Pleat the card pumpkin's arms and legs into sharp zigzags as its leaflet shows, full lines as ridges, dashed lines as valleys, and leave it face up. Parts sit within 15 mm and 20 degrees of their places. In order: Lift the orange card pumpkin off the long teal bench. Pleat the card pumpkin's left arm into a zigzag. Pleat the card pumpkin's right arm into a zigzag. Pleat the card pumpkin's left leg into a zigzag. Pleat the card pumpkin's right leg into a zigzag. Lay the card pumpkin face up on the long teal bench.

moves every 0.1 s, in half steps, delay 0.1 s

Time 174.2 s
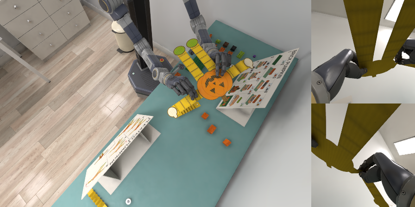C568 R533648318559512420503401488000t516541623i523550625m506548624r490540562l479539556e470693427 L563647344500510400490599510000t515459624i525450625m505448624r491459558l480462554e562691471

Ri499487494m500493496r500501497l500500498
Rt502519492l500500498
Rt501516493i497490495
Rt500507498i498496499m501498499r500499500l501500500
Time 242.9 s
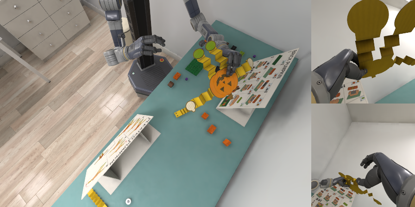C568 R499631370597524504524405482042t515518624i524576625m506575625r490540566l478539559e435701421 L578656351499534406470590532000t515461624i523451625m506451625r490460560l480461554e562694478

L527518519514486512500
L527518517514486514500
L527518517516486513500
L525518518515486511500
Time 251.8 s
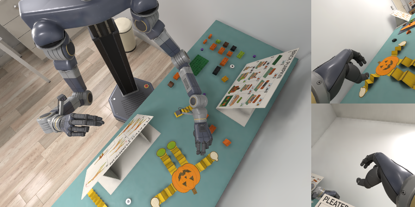C568 R444631286597524496523405480042t515518624i524576625m506575625r490540566l478539559e384701342 L544700270504579439495561579030t515476625i524431625m506431625r490460566l478461559e528688397

L499498503499500498500
hold
L499498503500500500500
hold
hold
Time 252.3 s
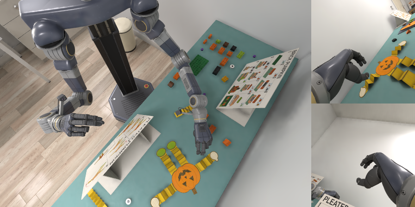C568 R444631286597524496523405480042t515518624i524576625m506575625r490540566l478539559e384701342 L544700270504579439495561579030t515476625i524431625m506431625r490460566l478461559e528688397

hold
hold
hold
hold
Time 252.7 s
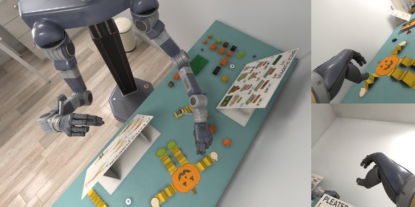C568 R444631286597524496523405480042t515518624i524576625m506575625r490540566l478539559e384701342 L544700270504579439495561579030t515476625i524431625m506431625r490460566l478461559e528688397

hold
hold
hold
hold
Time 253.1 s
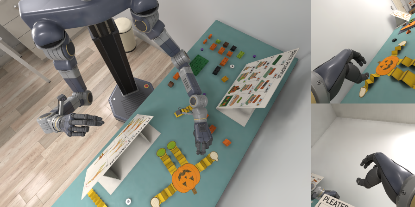C568 R444631286597524496523405480042t515518624i524576625m506575625r490540566l478539559e384701342 L544700270504579439495561579030t515476625i524431625m506431625r490460566l478461559e528688397

done
